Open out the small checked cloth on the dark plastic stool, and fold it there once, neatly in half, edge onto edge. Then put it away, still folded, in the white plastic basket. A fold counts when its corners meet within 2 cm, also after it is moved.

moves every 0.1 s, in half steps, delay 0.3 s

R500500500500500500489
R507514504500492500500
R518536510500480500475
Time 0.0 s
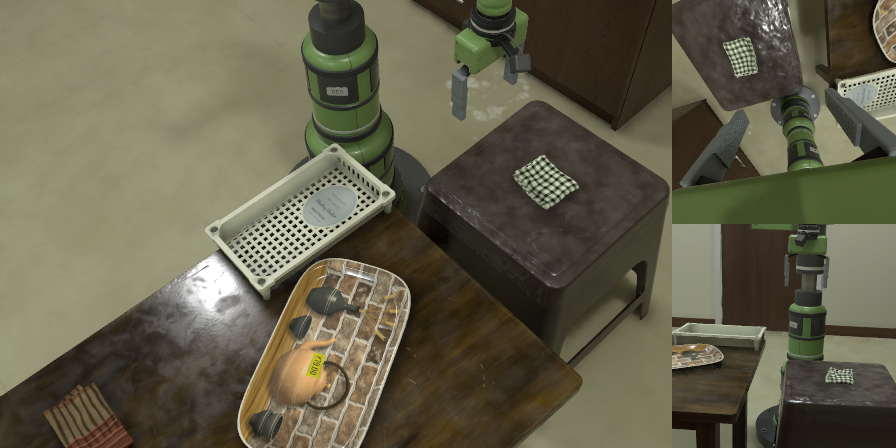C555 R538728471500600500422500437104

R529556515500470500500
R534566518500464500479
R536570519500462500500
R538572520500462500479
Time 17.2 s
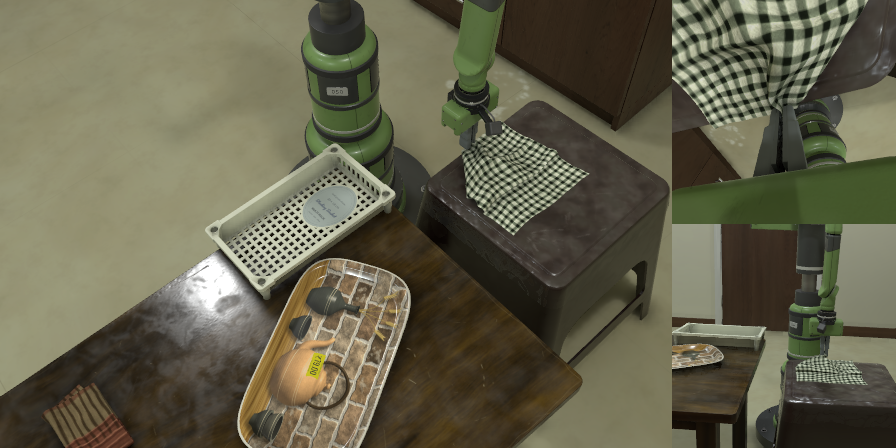C555 R537797502500600500424500434002

R500494500500500500519
R501484498500500500530
R504466495
R512454489500500500540
R535458467500500500535
R559474442500500500536
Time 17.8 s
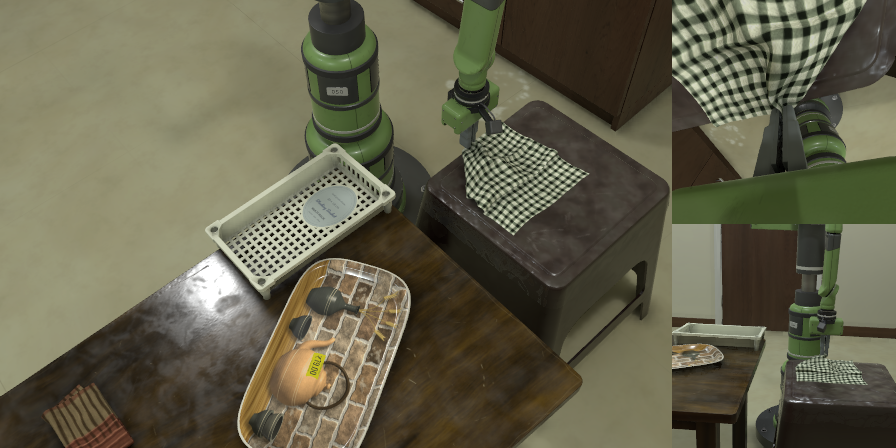C555 R537794502500600500424500434007

R574488426
R577496425500500500520
R578500427
R575500430500500500512
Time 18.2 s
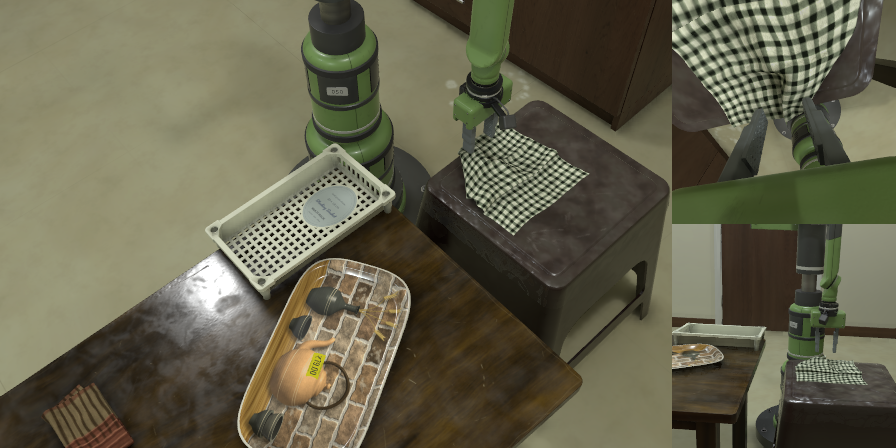C555 R546787494500600500424500435060

R558502444
R542500458
R523500478
hold
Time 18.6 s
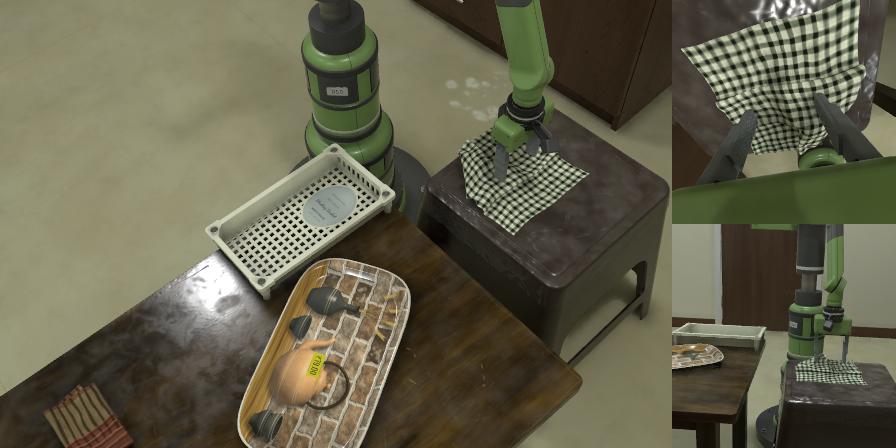C555 R561787479500600500424500434080

hold
hold
R503512497
R504524495
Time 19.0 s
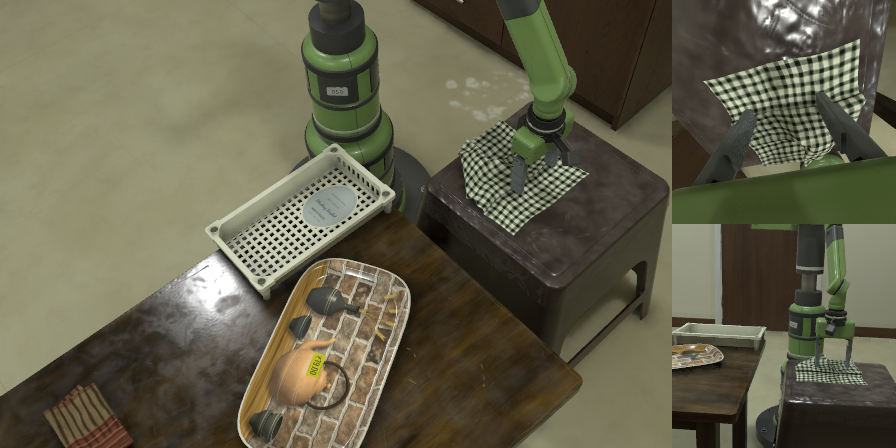C555 R565787475500600500424500435080

R504530495498500499500
R504528495
R506528495495500494500
R502526499493500494500
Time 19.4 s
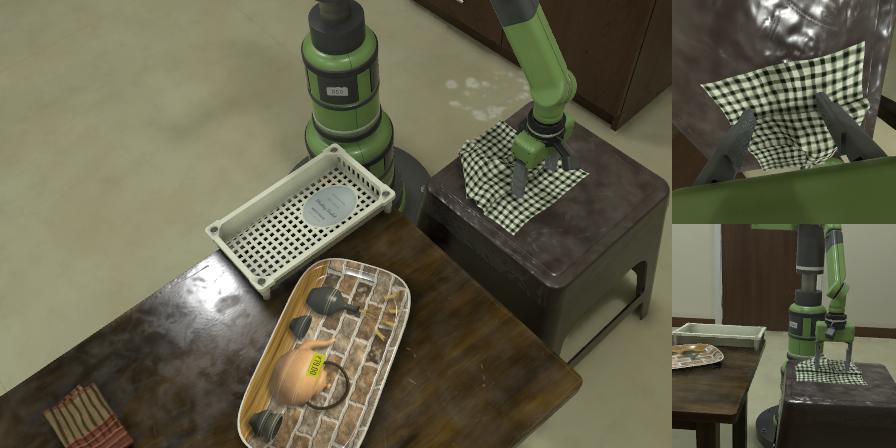C555 R566791474500600500424500435080

R488518513499500498500
R474508532505500504500
R457508548507500506500
R449506558
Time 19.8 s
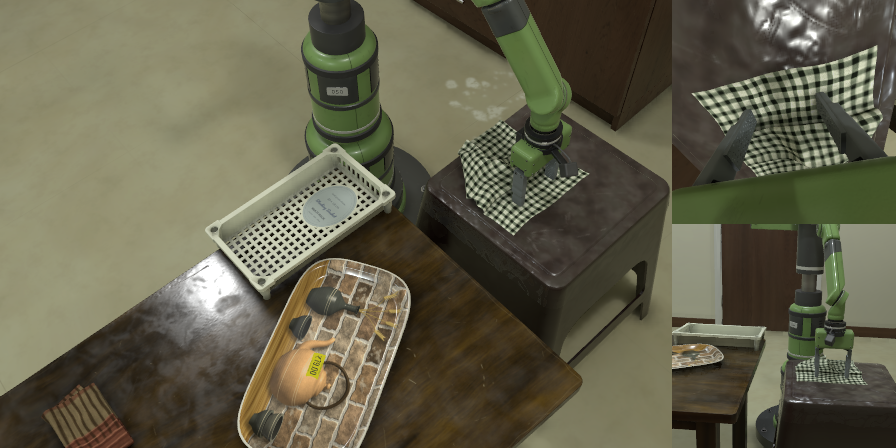C555 R566795474503600497424500434080

R446506563
R446506563
R446506561
R447506559
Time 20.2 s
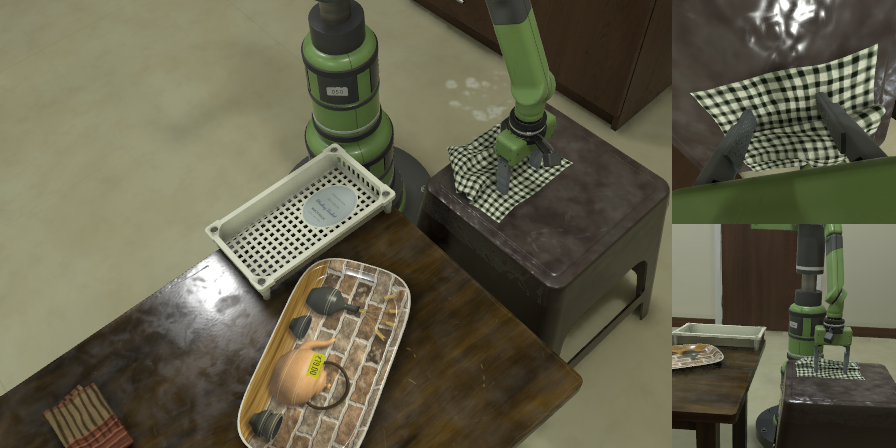C555 R558795484501600499425500434080

R453506553
R462506543
R476506526
hold
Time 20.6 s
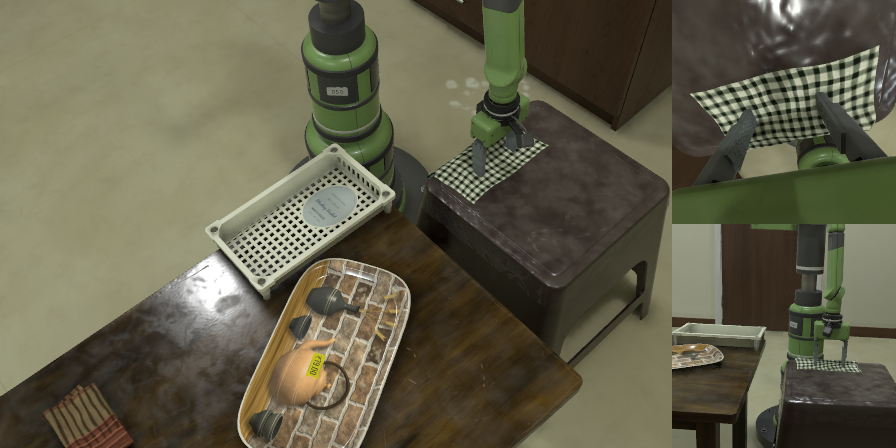C555 R548795495501600499424500434080

R494506507
hold
hold
hold
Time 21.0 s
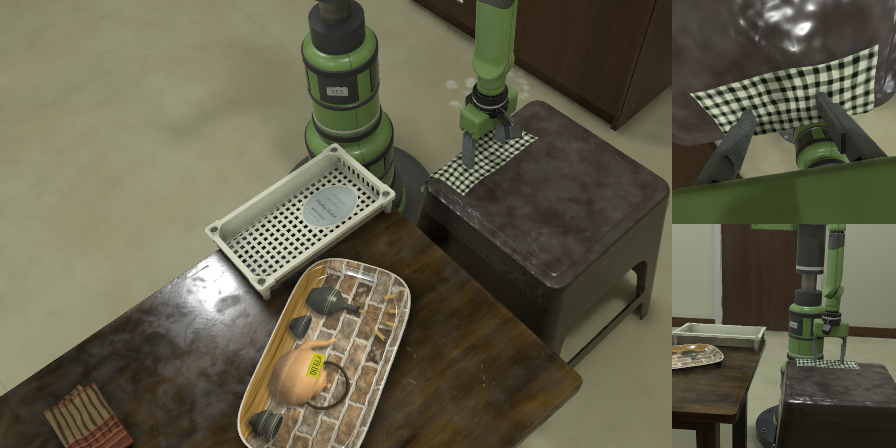C555 R546795498501600499425500434080

R510504488
R524504474
R542504458
R548504452
R551504446
R549504446
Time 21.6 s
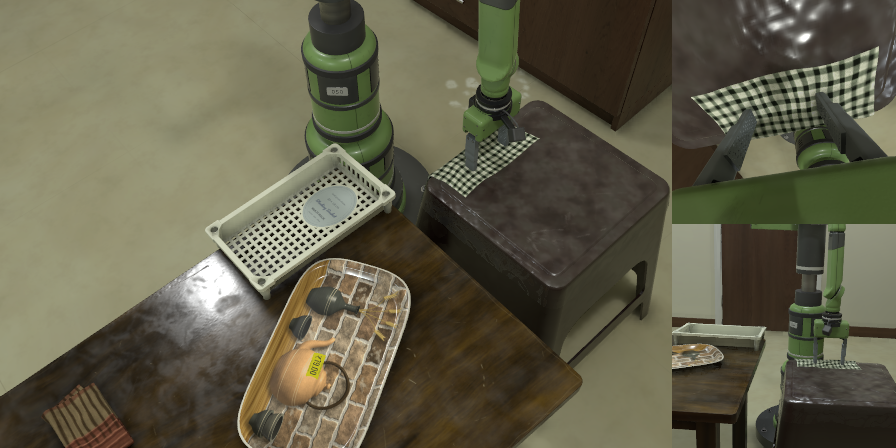C555 R549795495500600500424500434080

R549506446
R549506448
R548504450493500494500
R543504452488500490500
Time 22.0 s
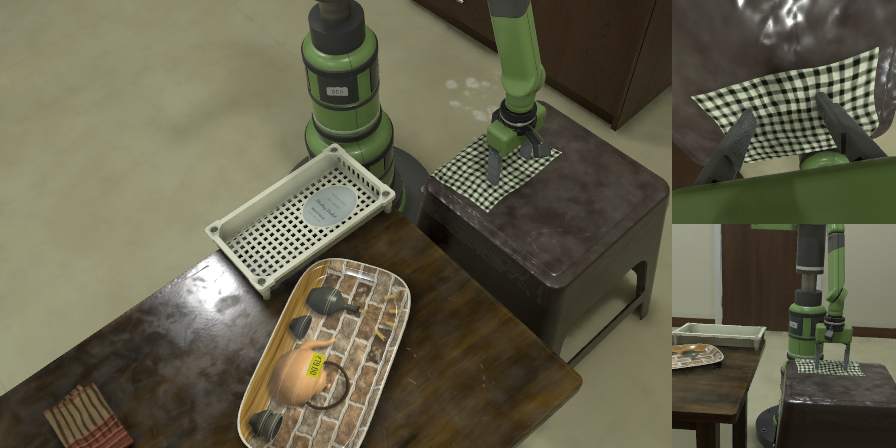C555 R559795484500600500424500435080

R538504457485500487500
R531500467485500487497
R514480481
R494460492500500500490
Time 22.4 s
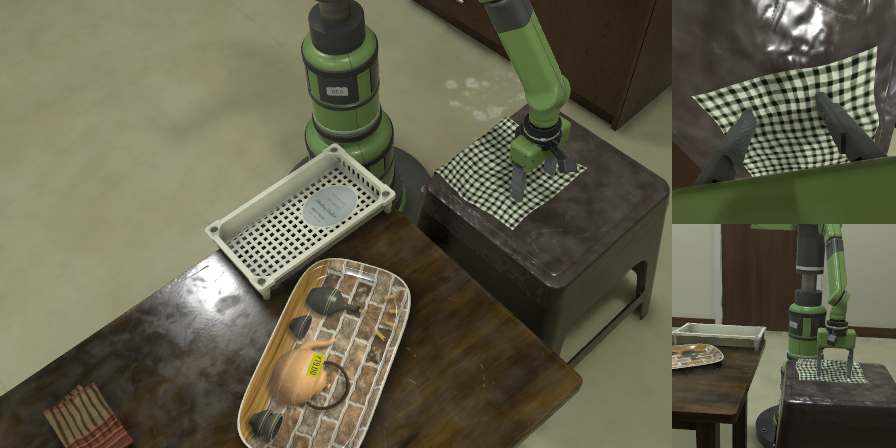C555 R569795474504600495424500434080

R456456495510500507479
R420470497515500513468
R401490498513500512500
R402504500508500509485
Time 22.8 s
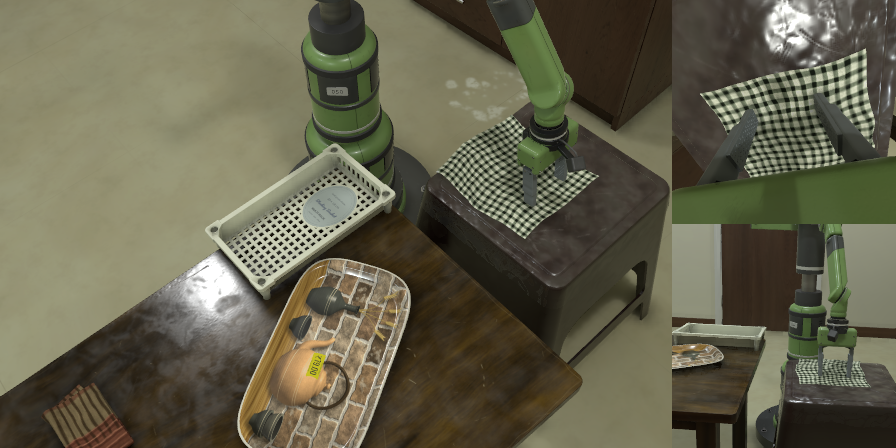C555 R570790471507599492424500435065

R416512500505500504500
R440510499
R465506500
hold
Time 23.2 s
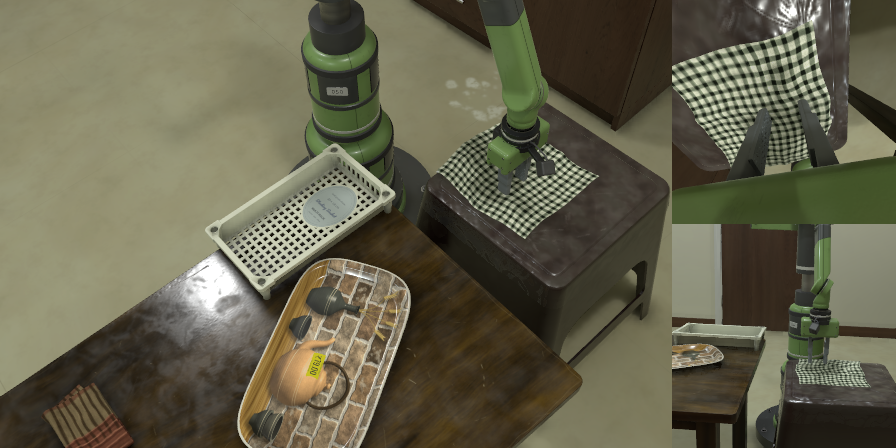C555 R550789470500600500424500435030

R498502499
hold
hold
R493512494500502500500
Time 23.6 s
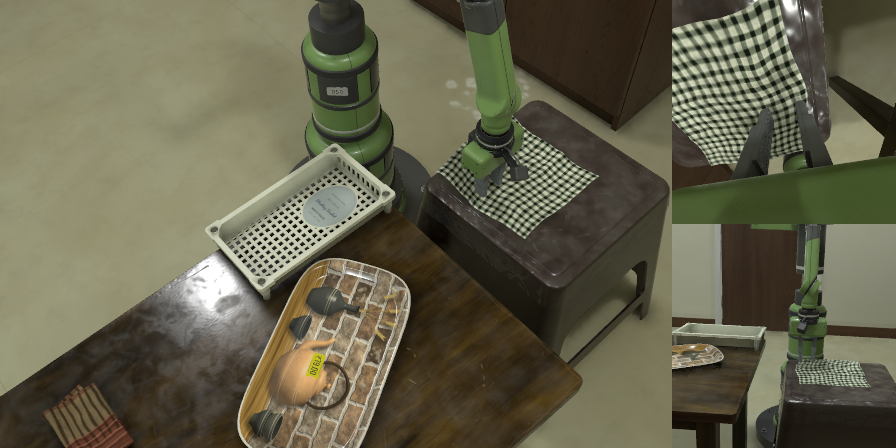C555 R544790470501600500424501434030

R491524487500504500500
R491530487500504500500
R496528493
R499526498500502500500
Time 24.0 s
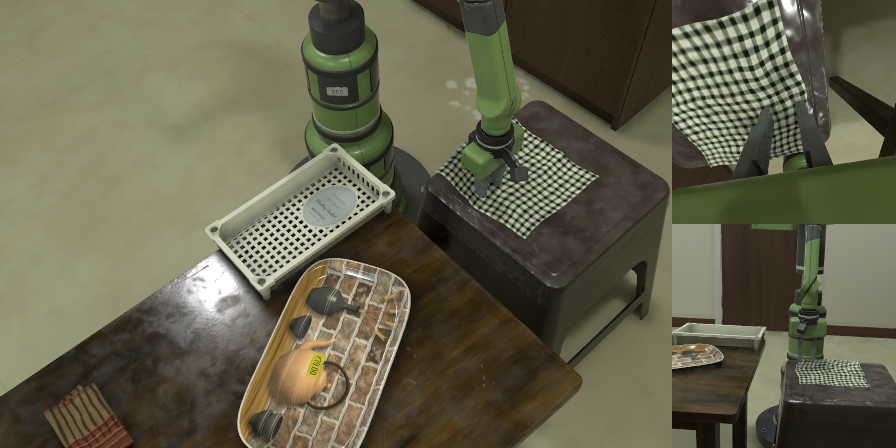C555 R543791469500600500424500435030

R500524500500502500493
R501516502
R505508506500500500487
R506506508
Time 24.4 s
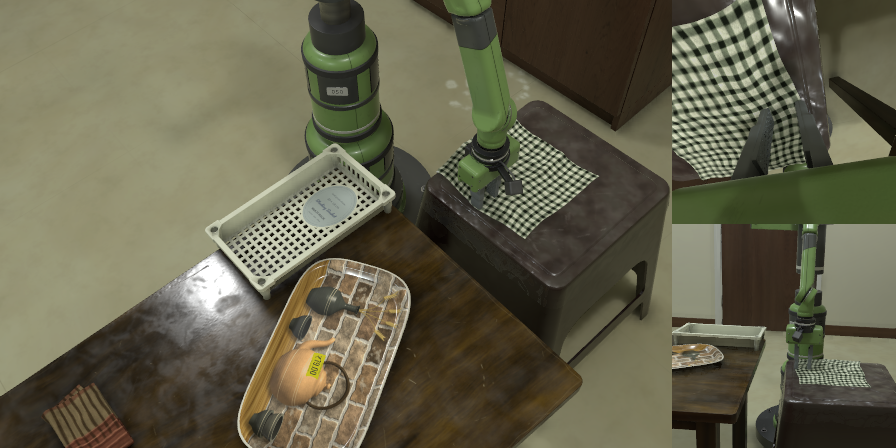C555 R542797468500600501423500437030

R508506507501498498492
R510506509501498498492
R510506509500500500495
R506504508
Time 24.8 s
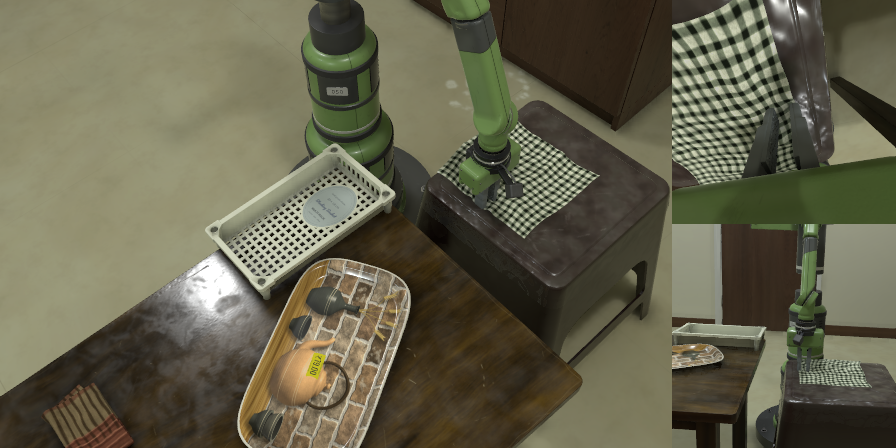C555 R543798469500600500423500437014

hold
hold
hold
hold
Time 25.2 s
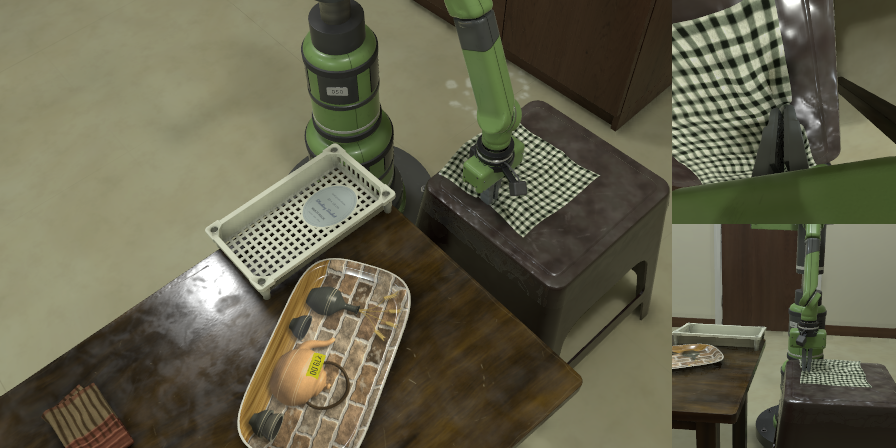C555 R545799470500600500423500437002

R507484506
R513462512
R525440520
R535432529
R549438540
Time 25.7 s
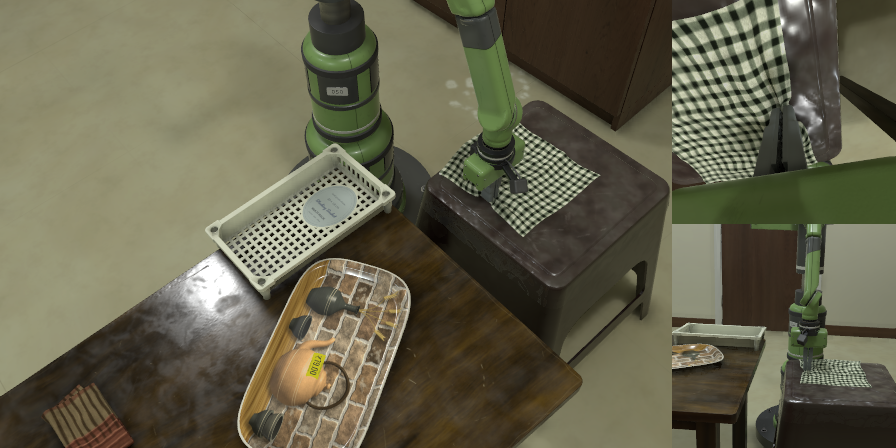C555 R546795471500600500423500437002

R560450549
R566474557
R570494558
R566518557
